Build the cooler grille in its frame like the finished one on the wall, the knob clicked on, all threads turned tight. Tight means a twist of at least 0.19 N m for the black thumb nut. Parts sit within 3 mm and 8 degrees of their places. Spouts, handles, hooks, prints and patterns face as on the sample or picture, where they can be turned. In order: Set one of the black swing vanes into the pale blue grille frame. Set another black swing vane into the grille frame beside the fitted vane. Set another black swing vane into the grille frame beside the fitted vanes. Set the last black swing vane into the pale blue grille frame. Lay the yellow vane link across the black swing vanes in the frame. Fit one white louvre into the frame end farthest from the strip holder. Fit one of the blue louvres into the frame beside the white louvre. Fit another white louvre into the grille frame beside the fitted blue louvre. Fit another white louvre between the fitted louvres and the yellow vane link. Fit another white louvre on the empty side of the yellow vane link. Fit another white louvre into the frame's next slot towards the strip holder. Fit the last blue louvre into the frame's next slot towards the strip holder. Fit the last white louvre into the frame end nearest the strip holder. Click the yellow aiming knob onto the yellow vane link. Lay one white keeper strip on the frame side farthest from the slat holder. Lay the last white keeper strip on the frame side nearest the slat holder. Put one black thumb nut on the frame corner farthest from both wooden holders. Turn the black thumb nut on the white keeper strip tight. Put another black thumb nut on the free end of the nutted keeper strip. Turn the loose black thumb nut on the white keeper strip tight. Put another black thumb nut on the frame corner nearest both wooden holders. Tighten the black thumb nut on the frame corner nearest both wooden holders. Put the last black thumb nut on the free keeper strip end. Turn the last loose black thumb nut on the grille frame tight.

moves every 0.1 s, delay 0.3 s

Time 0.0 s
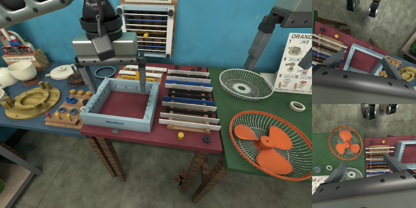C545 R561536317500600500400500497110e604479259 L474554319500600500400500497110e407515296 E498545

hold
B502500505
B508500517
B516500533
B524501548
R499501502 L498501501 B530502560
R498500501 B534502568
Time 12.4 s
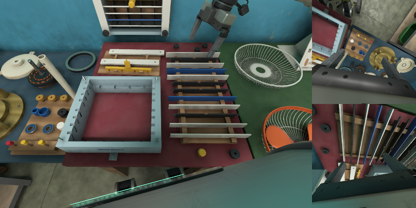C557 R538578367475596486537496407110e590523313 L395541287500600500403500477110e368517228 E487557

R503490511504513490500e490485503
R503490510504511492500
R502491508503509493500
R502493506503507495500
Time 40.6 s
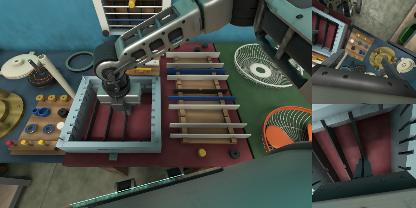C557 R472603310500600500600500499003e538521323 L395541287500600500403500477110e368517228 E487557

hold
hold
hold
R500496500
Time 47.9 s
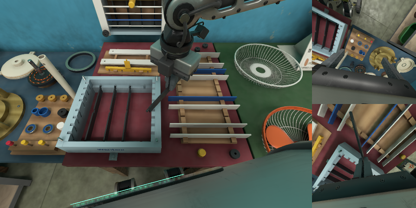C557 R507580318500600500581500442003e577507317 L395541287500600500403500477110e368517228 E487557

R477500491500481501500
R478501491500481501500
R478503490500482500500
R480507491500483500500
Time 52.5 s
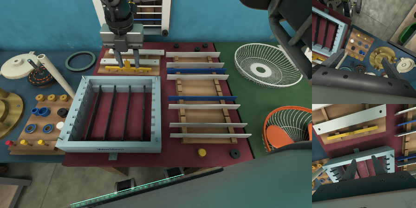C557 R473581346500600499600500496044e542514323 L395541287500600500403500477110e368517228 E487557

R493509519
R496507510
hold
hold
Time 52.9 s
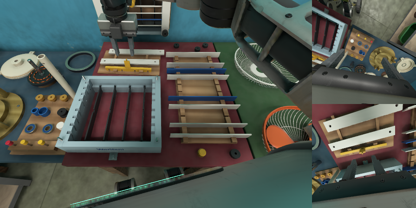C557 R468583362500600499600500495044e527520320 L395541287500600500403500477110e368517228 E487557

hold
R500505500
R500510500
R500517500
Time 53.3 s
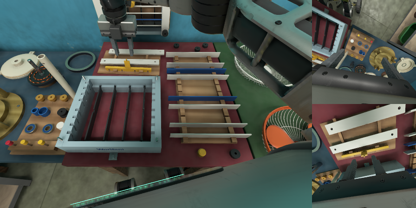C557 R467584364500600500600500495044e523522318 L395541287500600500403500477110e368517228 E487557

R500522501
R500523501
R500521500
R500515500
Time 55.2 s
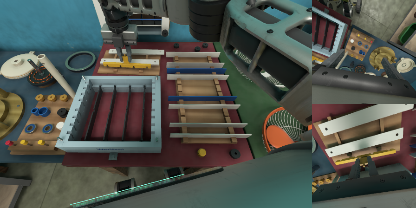C557 R467589363500600500600500494021e522526318 L395541287500600500403500477110e368517228 E487557

R499484450494499500500
R498494446493498500500
R497498445492498500500
R497500444493498500500
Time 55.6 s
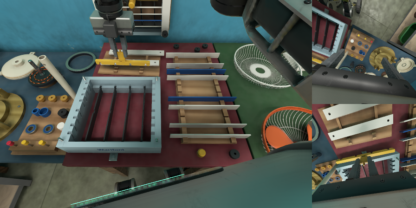C557 R467576350500600495600500496021e530516320 L395542287500600500403500477110e368517228 E487557

R498501445493499500500
R498506448493499500500
R498512455494499501500
R499517471496499501500
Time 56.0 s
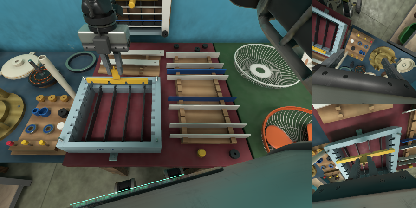C557 R466575326500599485600500498021e536513322 L395542287500600500403500477110e368517227 E487557

R500519488
R500519497
R499517499
R500515500
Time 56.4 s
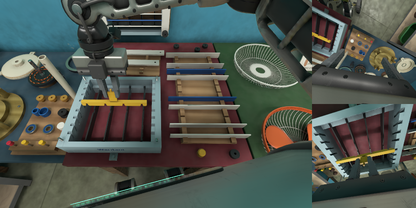C557 R466581311499598479600501499021e537515322 L395542287500600500403500477110e368517228 E487557

R500514501
R500510501
R500506500
hold
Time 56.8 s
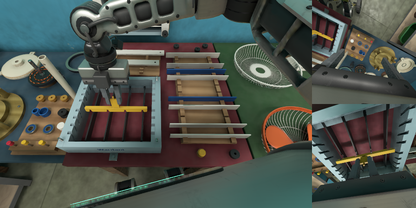C557 R465588310499598478600501500021e537519322 L395542287500600500403500477110e368517227 E487557

R500501500
hold
hold
R500501500499500499500
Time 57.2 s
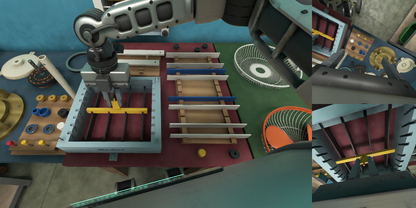C557 R465590310499598478600501500021e536521322 L395542287500600500403500477110e368517227 E487557

R500503501
R500504501498500500500
R500504501498500500500
R500503501
R500503500
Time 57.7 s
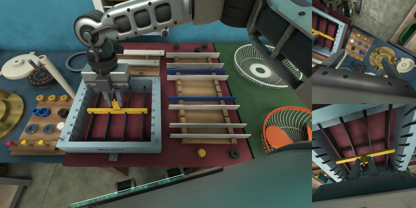C557 R465591311500597477600500500021e536522322 L395542287500600500403500477110e368517227 E487557

R500502501501500500500
R500501502502500500500
R500501500507500500500
R500501497513500500500
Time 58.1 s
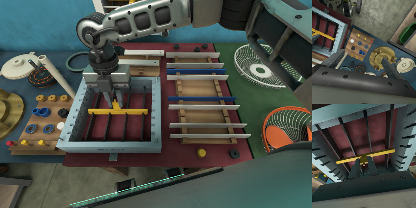C557 R465593311500597476600500499021e536523322 L395542287500600500403500477110e368517227 E487557

R500502495515500500500 L500500500
R500503496512500500500e492485497
R500502498507500500500e495491498
hold
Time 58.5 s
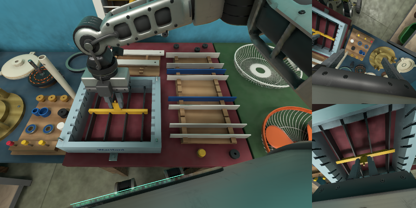C557 R465593310500599489600500499021e535520322 L395542287500600500403500477110e368517227 E487557

hold
hold
R500500500500500500514
hold
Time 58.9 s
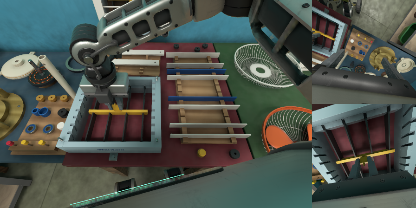C557 R465594310500600498600500499021e533516321 L395542287500600500403500477110e368517228 E487557

hold
hold
R500499500
R500493500
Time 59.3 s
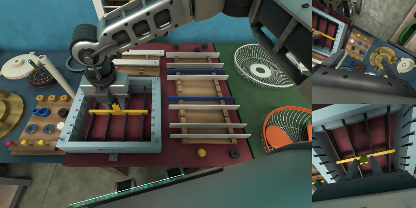C557 R465594310500600498600500499035e533516321 L395542287500600500403500477110e368517228 E487557

R501486500
R506478500500496500500
R512473501500492500500
R521479502500487500500
R528490502500483500500
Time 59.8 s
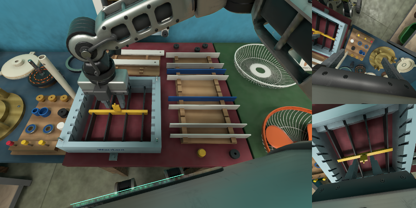C557 R466590310500600498600500500035e534515321 L395542287500600500403500477110e368517228 E487557

R532498502500481500500
R532500503500481500483
R532500503500480500500
R532500503500480500500
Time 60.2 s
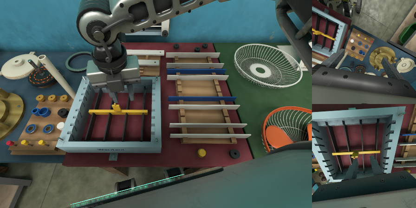C557 R475583310500600498598500521035e543510322 L395542287500600500403500477110e368517228 E487557

R532500502500481500500
R531500502500481499500
R531500502500481499500
R531500503500480500500e532497492
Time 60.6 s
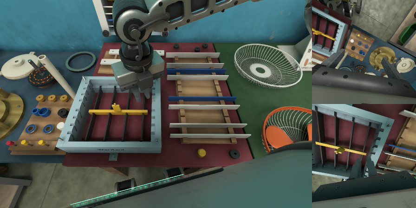C557 R489583311500600498588501548018e557510322 L395542287500600500403500477110e368517227 E487557

R532500503500480500500
R532500502500481500500
R532500502500481500500
R532500503500481500500
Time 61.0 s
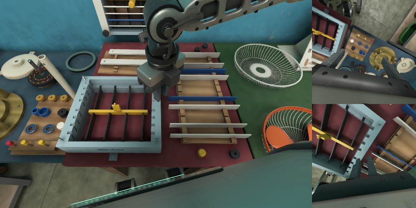C557 R502582312501600499571500571018e570510320 L395541287500600500403500477110e368517228 E487557

R531500503500480500500
R531500503500480500500
R532500502500480500500
R532501502500481500500
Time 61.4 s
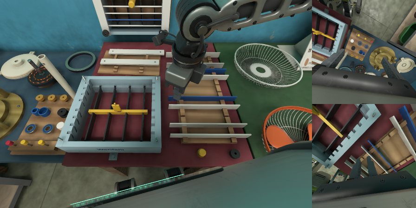C557 R516582313501600499548500588018e584511314 L395541287500600500403500477110e368517228 E487557

R531504502500481500500
R530508503500481500500e525506478
R525516502500484500500
R517522502501489500500
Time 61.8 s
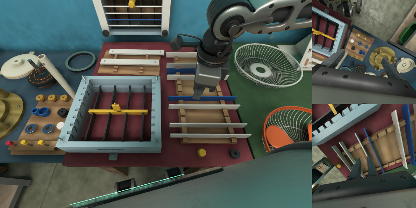C557 R529582314500600499521501598018e598513306 L395541287500600500403500477110e368517228 E487557

R509521501
R503515500
R500509500500500500500
hold
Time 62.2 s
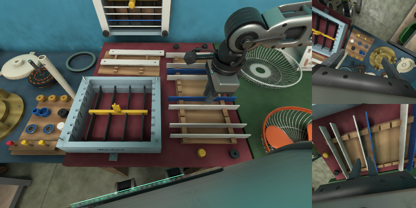C557 R539590315500600500501500600018e606518298 L395542287500600500403500477110e368517227 E487557

hold
hold
R500505499
R500511499
R500517500
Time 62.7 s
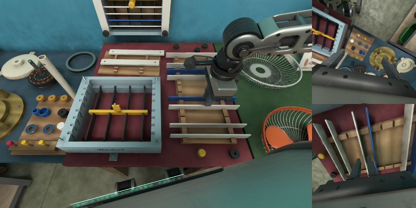C557 R539593315500600500501500600018e606519298 L395542287500600500403500477110e368517227 E487557

R500520500
R500517500
R500510500500500500482
R500504500
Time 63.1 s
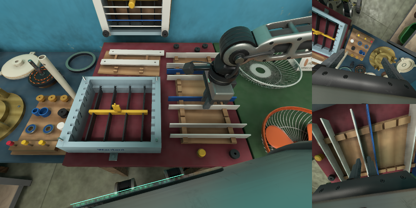C557 R539599315500600500501500600018e606521299 L395542287500600500403500477110e368517227 E487557

R500502500
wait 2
R500495500
R499486500
R498472500499500500500e502487497
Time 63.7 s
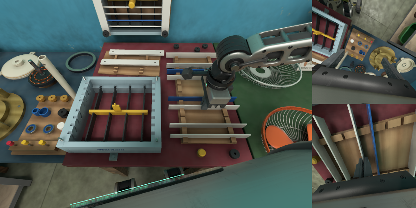C557 R539602315500600500501500600003e605523300 L395542287500600500403500477110e368517228 E487557

R495461499e500483498
R483458495497500500500e489481508
R470463490495500500500
R458475487492500499500
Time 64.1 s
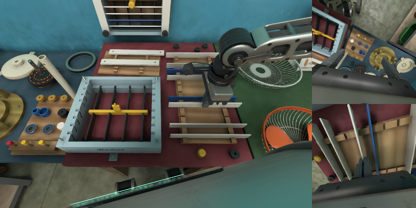C557 R538596315500600500501500600003e606520299 L395542287500600500403500477110e368517227 E487557

R451487485491500500500
R448495485491500500500
R448499485491500501500e448498527
R447500484491500501500e448498522
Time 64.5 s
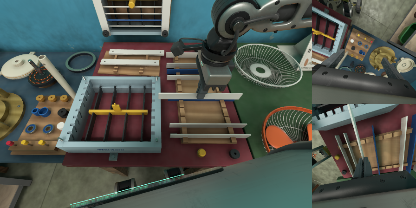C557 R527581312501600493501507600003e597512306 L395541287500600500403500477110e368517228 E487557

R447500484491500501500
R448500484491500501500
R448500484491500501500
R448500484492500500500
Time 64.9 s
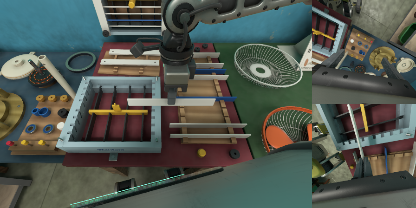C557 R505580305501598479501521598003e575511318 L395541287500600500403500477110e368517228 E487557

R448501484492500500500
R452505483492500501500
R459511483493501501500
R474515486496501501500
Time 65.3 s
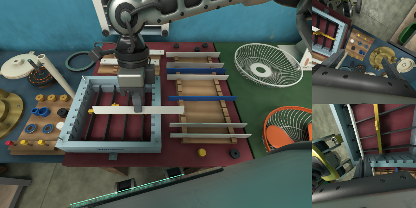C557 R483579298501594467501533594003e553514323 L395541287500600500403500477110e368517228 E487557

R489517489
R498513494
R500507497
hold
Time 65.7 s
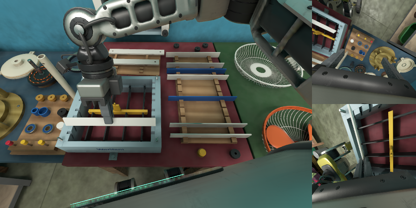C557 R466583291500591458501542591003e536520322 L395541287500600500403500477110e368517228 E487557

R501501499
hold
R500500500499500500500
R500500501
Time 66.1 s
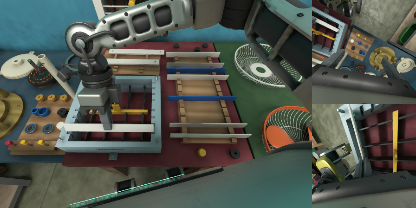C557 R465587289500591458501542591003e535522322 L395541287500600500403500477110e368517228 E487557

hold
R500500500
R500503499501499500500
R500506497
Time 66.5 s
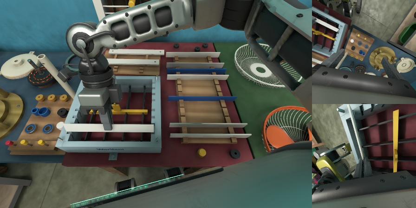C557 R465587289500590457501543590003e535523322 L395541287500600500403500477110e368517228 E487557

R501510495
R501512495
R501511495
R499509496
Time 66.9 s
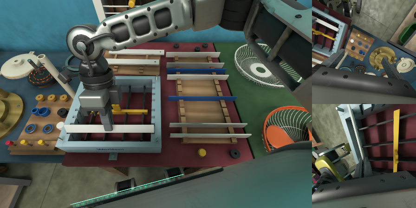C557 R465588289500591458500542591003e535523322 L395541287500600500403500477110e368517228 E487557

R499508497
R500506498
hold
hold
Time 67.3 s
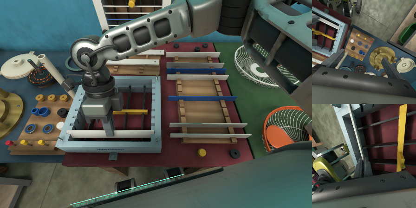C557 R465593287500591458500542591003e534526322 L395541287500600500403500477110e368517228 E487557

R500500500
hold
R500500500500500500510
hold
hold
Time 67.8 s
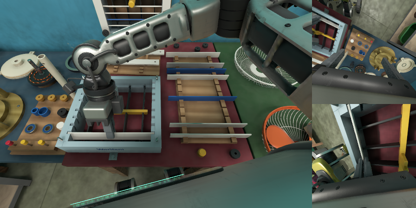C557 R465594286500591458500542591003e534526322 L395541287500600500403500477110e368517228 E487557

hold
R500499500
R500493503e499493500
R501486507
R508477515502500500500
R518473521503500500500
